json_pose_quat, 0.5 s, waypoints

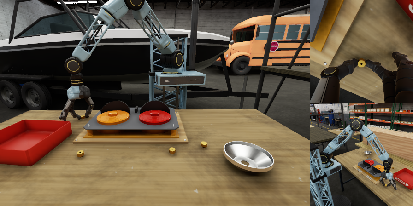R 407 -588 6, 0 0 -100, 39 -92 1, 18, tips 0 -21 175, 30 96 176, 0 20 177, -30 108 170. Base. Camera 1264 -262 341, -95 10 -31, 11 99 -1
{"arm": {"position": [0.407, -0.588, 0.006], "rotation": [0.003, 0.980, 0.198, 0.001], "gripper": 0.018, "thumb": [0.000, -0.021, 0.175], "index": [0.030, 0.096, 0.176], "middle": [0.000, 0.020, 0.177], "ring": [-0.030, 0.108, 0.170]}, "base": [0.000, 0.000, 0.000]}

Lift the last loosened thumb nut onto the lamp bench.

{"arm": {"rotation": [0.003, 0.977, 0.212, 0.001], "gripper": 0.020, "thumb": [0.000, -0.022, 0.175], "middle": [0.000, 0.021, 0.177]}}
